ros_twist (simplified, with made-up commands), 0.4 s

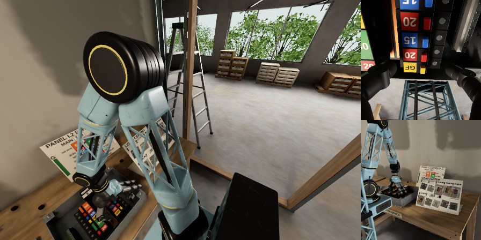R 394 79 121, -16 -2 -99, 1 -100 2, 79, tips 0 -51 175, 30 125 156, 0 51 178, -30 126 156. Base. Camera -13 129 836, 44 -70 -56, -84 -54 0

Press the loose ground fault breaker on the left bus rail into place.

twist: {linear: {x: 0.008, y: 0.005, z: 0.057}, angular: {x: 0.00, y: 0.00, z: 0.00}}
gripper: {position: 0.079}
thumb: {thumb_x: 0.000, thumb_y: 0.000, thumb_z: 0.000}
index: {index_x: 0.000, index_y: 0.000, index_z: 0.000}
middle: {middle_x: 0.000, middle_y: 0.000, middle_z: 0.000}
ring: {ring_x: 0.000, ring_y: 0.000, ring_z: 0.000}
cmd_vel: {linear: {x: 0.000, y: 0.000}, angular: {z: 0.000}}
